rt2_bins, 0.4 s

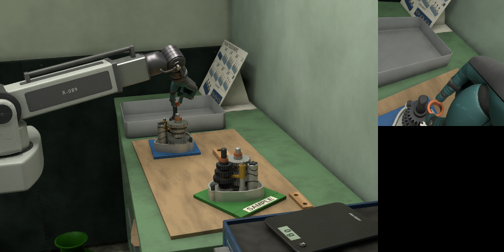R 620 259 191, -25 28 -93, 80 60 -3, 5, tips 16 30 122, 16 65 123, 7 34 77, -8 30 69, -17 31 61. Base. Camera 305 -1557 695, 18 93 -31, 98 -20 -4

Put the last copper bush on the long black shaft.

0 128 132 128 128 129 128 255 128 128 128 128 128 128 128 128 128 128 128 128 128 128 128 128 128 128
